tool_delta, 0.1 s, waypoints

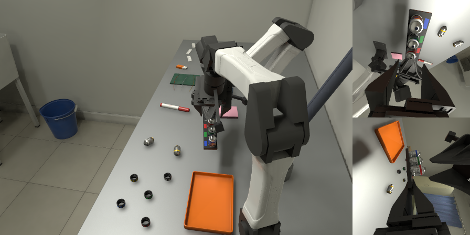R 92 554 748, -46 23 -86, -1 -97 -25, 7. L 92 504 707, 4 86 52, -99 -3 11, 58. Camera 687, -2 59 81, 100 3 0

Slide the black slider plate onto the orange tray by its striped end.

R501499500500500500493 L485505525498493494500
